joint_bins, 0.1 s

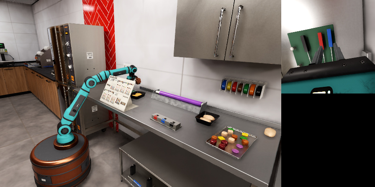R joints 4 29 54 18 102 75, 912 4 84, -8 30 -95, 97 25 0, 34. Base. Camera -79 -1757 602, 53 79 -31, 83 -55 1

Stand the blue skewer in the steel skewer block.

128 128 129 128 127 128 79 128 128 128
